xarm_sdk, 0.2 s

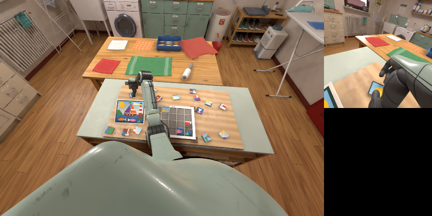R 350 665 56, -32 12 -94, 38 92 -1, 28, tips 22 24 128, 22 89 131, 8 52 90, -13 48 79. Base. Head 46 55. Camera 80 52 757, 39 41 -82, 72 -69 0
arm.set_servo_cartesian([350.2, 665.5, 56.3, -179.2, -20.1, 157.1])
arm.set_gripper_position(206)
arm.move_thumb(21.8, 23.8, 128.5)
arm.move_index(21.9, 89.4, 130.7)
arm.move_middle(7.9, 52.4, 89.7)
arm.move_ring(-13.3, 48.2, 79.5)
base.move(0.0, 0.0, 0.0)
head.move(46.1, 55.5)

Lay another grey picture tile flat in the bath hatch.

arm.set_servo_cartesian([351.7, 668.8, 36.1, -180.0, -20.2, 157.1])
arm.set_gripper_position(207)
arm.move_thumb(21.8, 23.9, 128.4)
arm.move_index(21.8, 89.5, 130.7)
arm.move_middle(7.9, 52.3, 89.1)
arm.move_ring(-13.3, 48.1, 79.5)
base.move(-0.2, 0.0, 0.0)
head.move(46.0, 55.5)
